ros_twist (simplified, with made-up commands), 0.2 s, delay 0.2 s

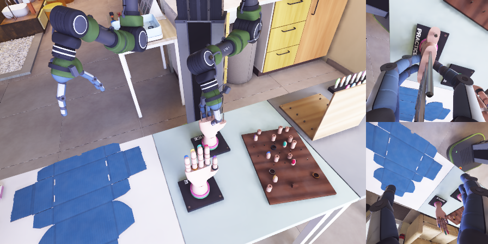R 563 -270 353, 0 0 -100, -94 35 0, 126, tips 0 -75 146, 12 74 147, -12 74 147. L 411 132 165, -4 -4 -100, 74 67 -6, 21, tips 0 18 144, 12 -18 145, -12 -22 145. Base. Camera 1031 237 792, -67 -24 -71, -24 97 -10

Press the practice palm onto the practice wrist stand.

right_twist: {linear: {x: 0.000, y: 0.000, z: 0.000}, angular: {x: 0.00, y: 0.00, z: 0.00}}
right_gripper: {position: 0.126}
right_thumb: {thumb_x: 0.000, thumb_y: 0.000, thumb_z: 0.000}
right_index: {index_x: 0.000, index_y: 0.000, index_z: 0.000}
right_middle: {middle_x: 0.000, middle_y: 0.000, middle_z: 0.000}
left_twist: {linear: {x: 0.000, y: 0.003, z: 0.000}, angular: {x: 0.00, y: 0.00, z: 0.00}}
left_gripper: {position: 0.006}
left_thumb: {thumb_x: 0.000, thumb_y: 0.000, thumb_z: 0.000}
left_index: {index_x: 0.000, index_y: 0.000, index_z: 0.000}
left_middle: {middle_x: 0.000, middle_y: 0.000, middle_z: 0.000}
cmd_vel: {linear: {x: 0.000, y: 0.000}, angular: {z: 0.00}}
